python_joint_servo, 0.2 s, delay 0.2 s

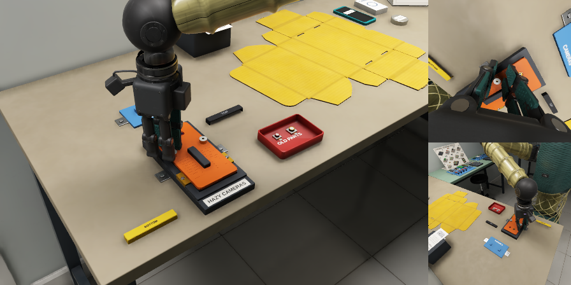R joints 113 11 66 89 -66 -73 24, 750 126 49, 0 -1 -100, 70 -71 1, 21. Torso joints 472. Base. Camera 205 328 536, 67 -37 -64, -48 -88 1
arm.servo_j([1.978, 0.199, 1.146, 1.550, -1.150, -1.271, 0.418])
arm.gripper.move(0.021)
torso.move(0.472)
base.move(0.000, 0.000, 0.000)

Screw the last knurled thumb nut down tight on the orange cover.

arm.servo_j([1.914, 0.225, 1.244, 1.577, -1.230, -1.339, -0.411])
torso.move(0.471)
